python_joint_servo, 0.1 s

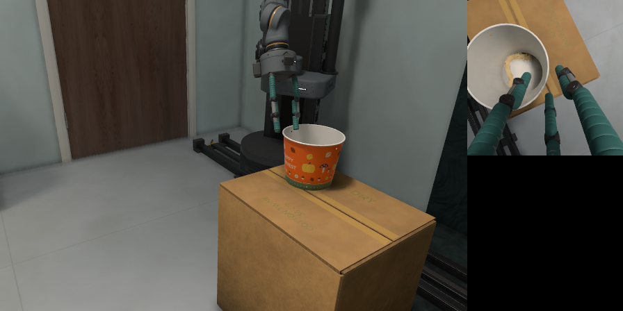R joints 12 -33 49 51 -8 64 102, 763 216 608, 35 27 -90, 92 -26 28, 52. Torso joints 344. Base. Camera 1703 496 933, -84 -38 -40, -43 90 3
arm.servo_j([0.212, -0.575, 0.862, 0.895, -0.141, 1.111, 1.788])
arm.gripper.move(0.052)
torso.move(0.344)
base.move(0.000, 0.000, 0.000)

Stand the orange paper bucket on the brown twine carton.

arm.servo_j([0.248, -0.603, 0.735, 0.970, -0.166, 1.182, 1.766])
arm.gripper.move(0.080)
